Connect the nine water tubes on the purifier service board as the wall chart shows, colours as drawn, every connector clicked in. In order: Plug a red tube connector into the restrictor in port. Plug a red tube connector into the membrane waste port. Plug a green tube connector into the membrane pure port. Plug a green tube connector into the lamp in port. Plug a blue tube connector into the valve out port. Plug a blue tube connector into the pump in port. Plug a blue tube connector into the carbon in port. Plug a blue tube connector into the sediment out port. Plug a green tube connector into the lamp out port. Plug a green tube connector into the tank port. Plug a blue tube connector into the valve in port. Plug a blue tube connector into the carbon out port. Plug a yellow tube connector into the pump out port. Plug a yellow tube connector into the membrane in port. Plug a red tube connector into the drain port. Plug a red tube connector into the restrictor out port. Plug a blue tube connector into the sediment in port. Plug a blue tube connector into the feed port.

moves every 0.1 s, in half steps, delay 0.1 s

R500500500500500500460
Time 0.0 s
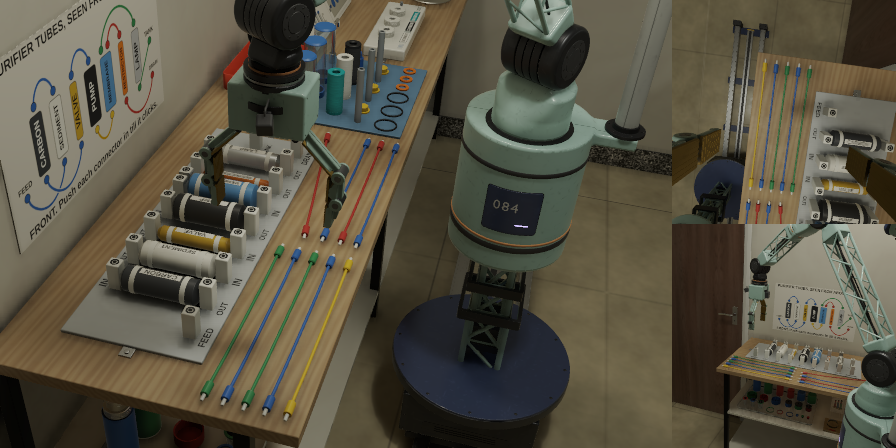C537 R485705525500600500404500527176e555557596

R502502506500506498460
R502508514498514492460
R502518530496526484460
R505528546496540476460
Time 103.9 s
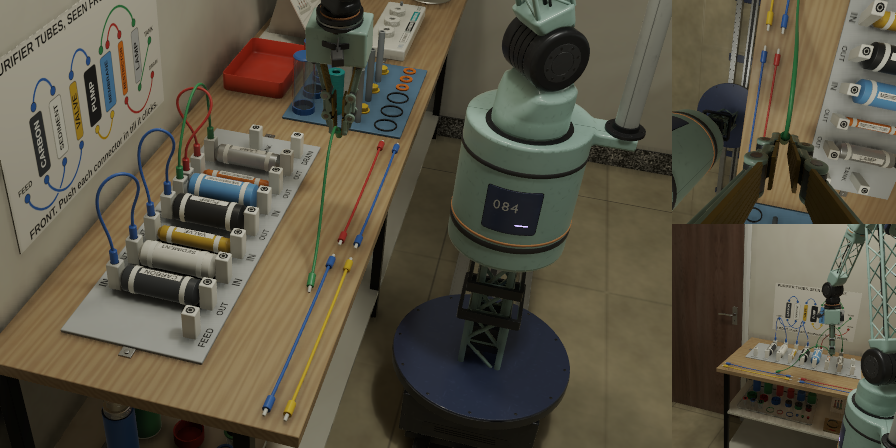C537 R514723636504599511402502520013e567538643

R491492552482498506500
R489496550482500504500
R485500548482500504500
R479504546482498504500
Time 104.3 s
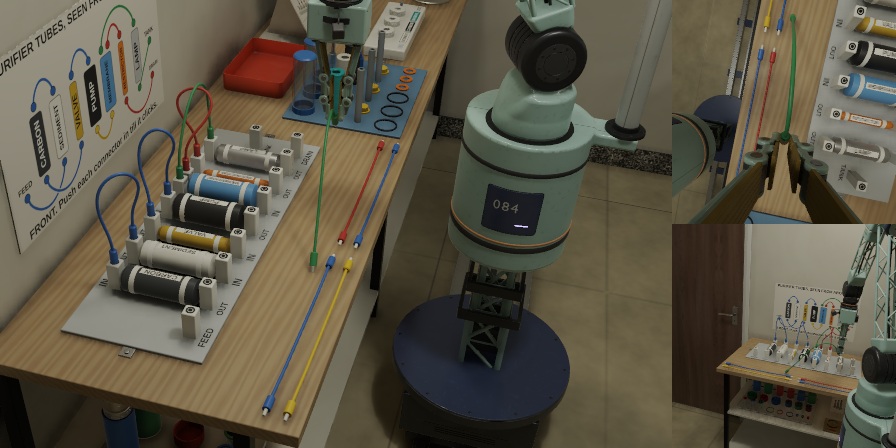C537 R511722647501600495402502519013e571536655

R475510544482498504500
R469516540480498504500
R465522535478498506500
R458528531476500508500
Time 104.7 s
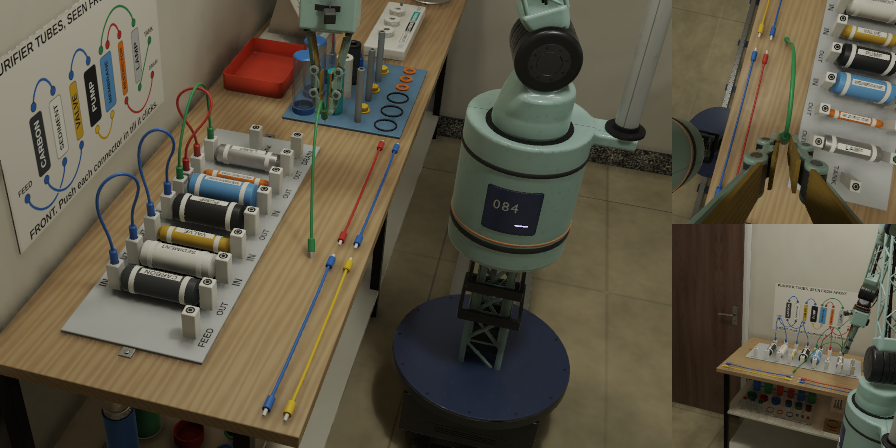C537 R505724656498598479402502518013e565538666

R454534525474500508500
R450542519474500508500
R446550513474500508500
R450554507478500508500
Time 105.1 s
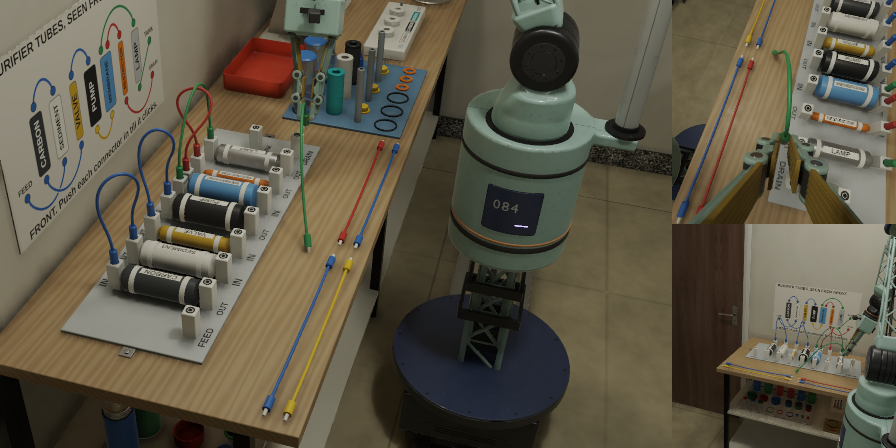C537 R495732661495592461401501516013e549546680

R458550503484500506500
R476538498
R488524496498502504500
R496510496
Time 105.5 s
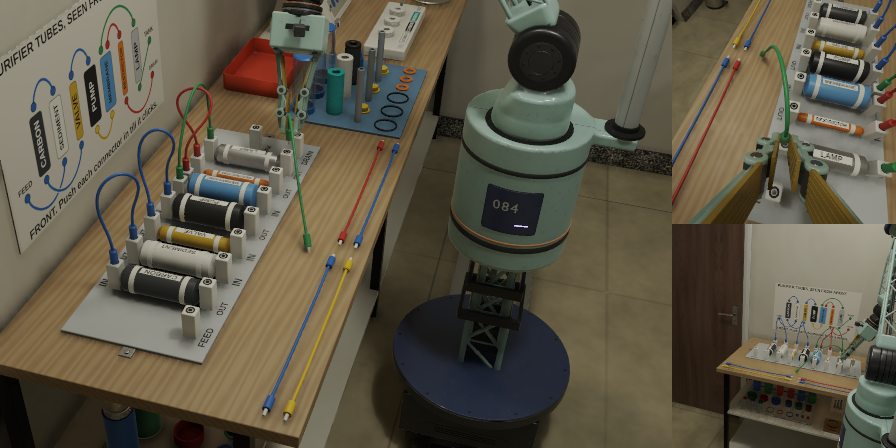C537 R487742662493587451401501516013e532557690

hold
hold
hold
R498508500
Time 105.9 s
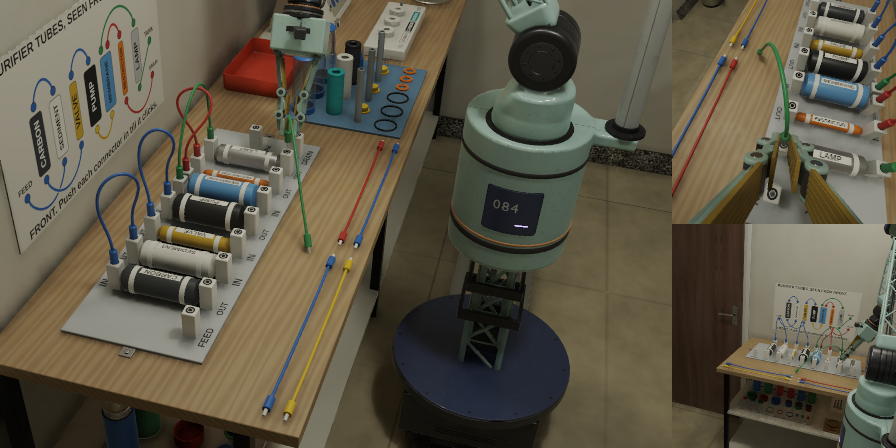C537 R487743661491587452401499517013e531558690

R498514500
R498516500
R500514500
R500514500500500502500
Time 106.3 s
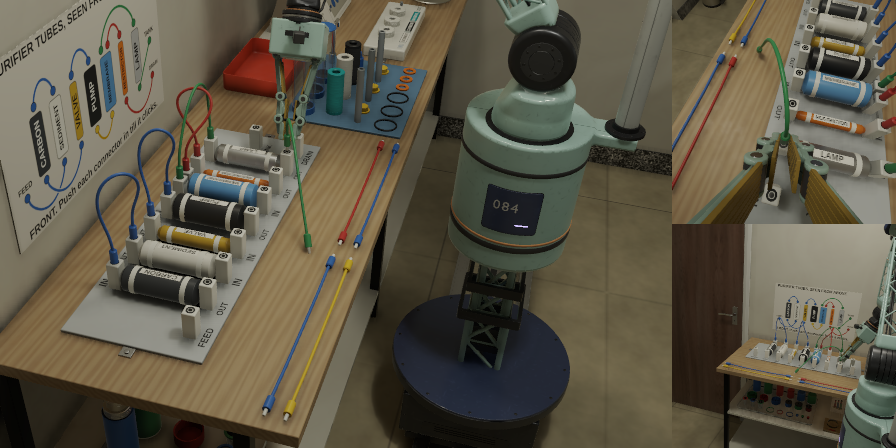C537 R487746661492587452401500516013e529560691

R500516500
R500518500
R500520500
R500520500
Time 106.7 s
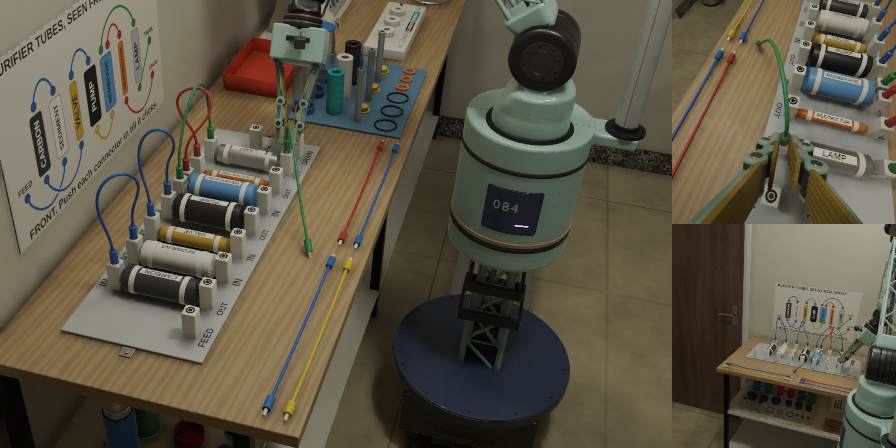C537 R487749662491587451401499516013e526562692

R500522498
hold
hold
R500508498
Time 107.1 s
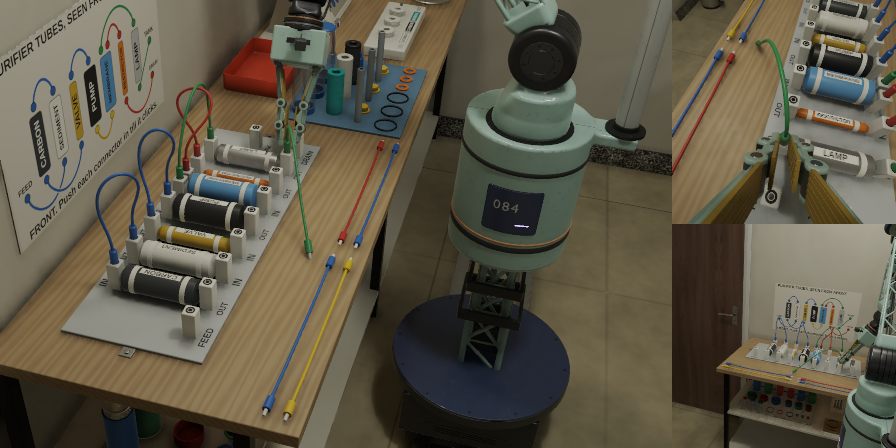C537 R487750662490586450401499516013e525563694

R500500498
R500498498
hold
hold
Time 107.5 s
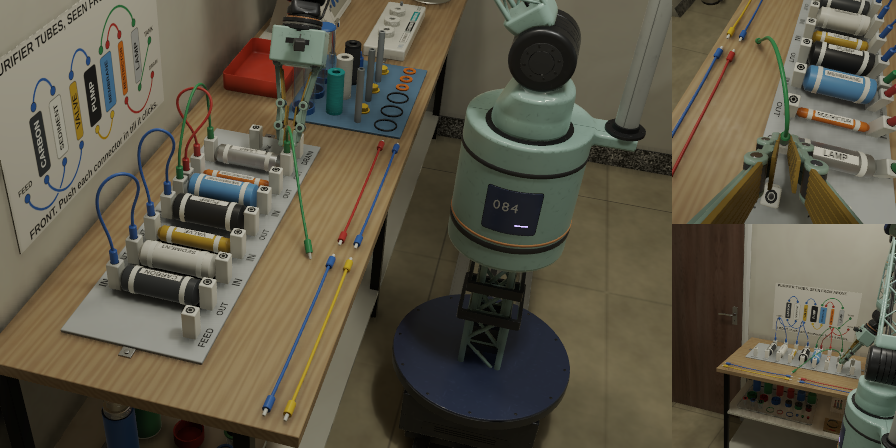C537 R487750661491587452401499516013e525563692

hold
R500498500500500500514
R500498500500500500510
hold
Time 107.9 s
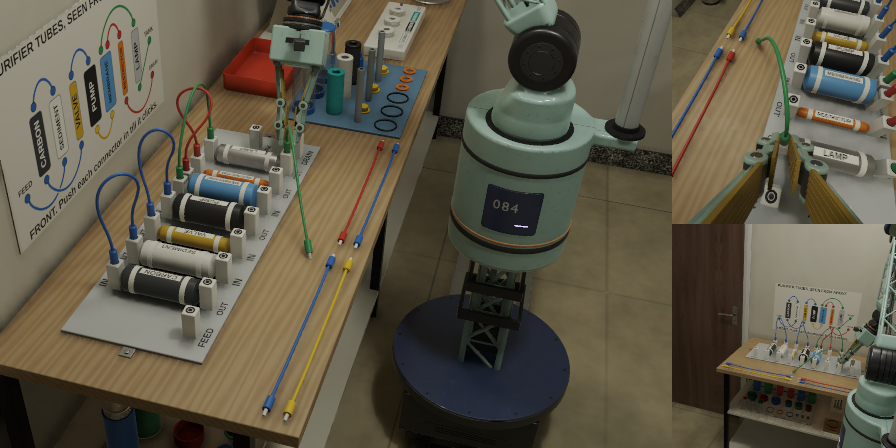C537 R487750661491587452401499516015e525563692

R500500500
R500498504
R502490512
R508480524500504498500
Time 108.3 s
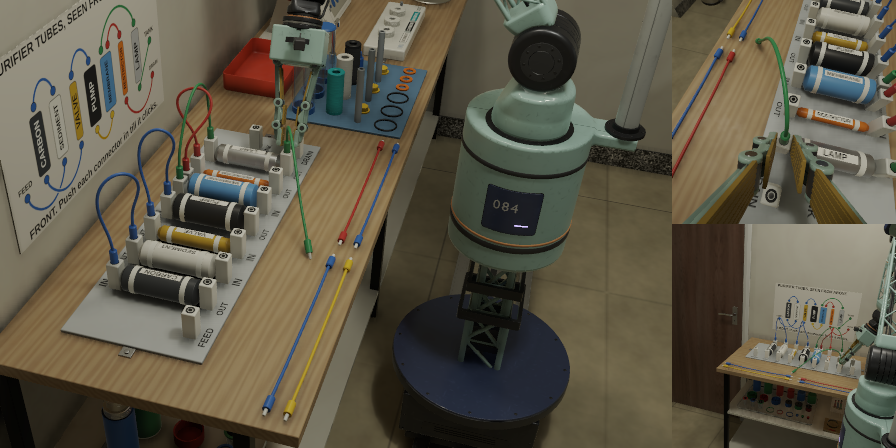C537 R487749662491587452401499516023e526562692

R516470532500512492500
R526468526500524484500
R538468509500536474500
R546472487500544468500
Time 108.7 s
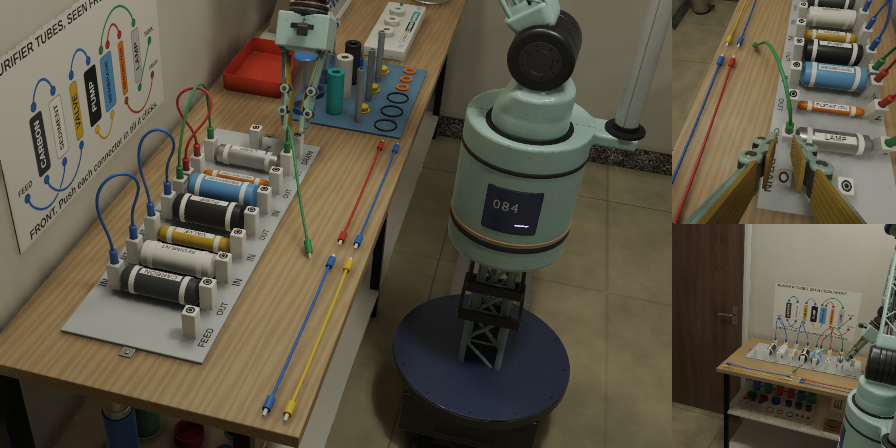C537 R491743667492588452405507530023e533558694

R544478467501548464500
R537484449501550464500
R531488442503552466500
R527490438503552466500
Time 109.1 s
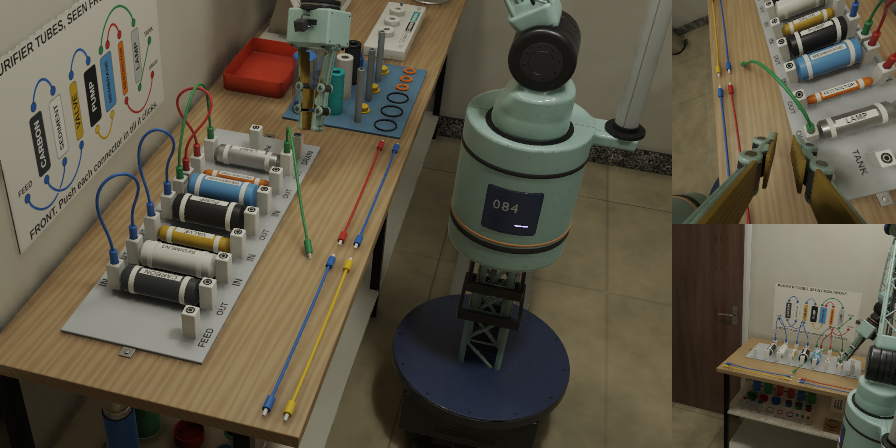C537 R500738660496590456427528563023e540551687

R519492436504550468500
R513496436504552470500
R511498432502552470500
R507498434502552472500
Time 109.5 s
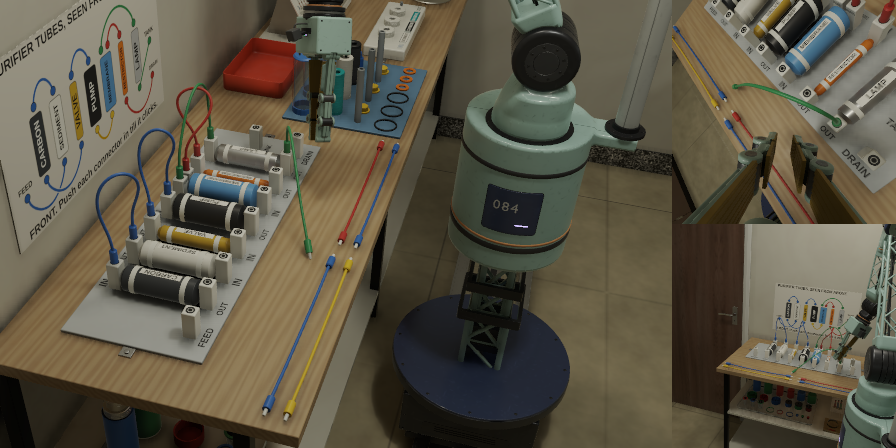C537 R504737646500592460466538586023e543548675

R503498436504552474500
R503498436504550476500
R499502438504550476500
R495504438504552478500
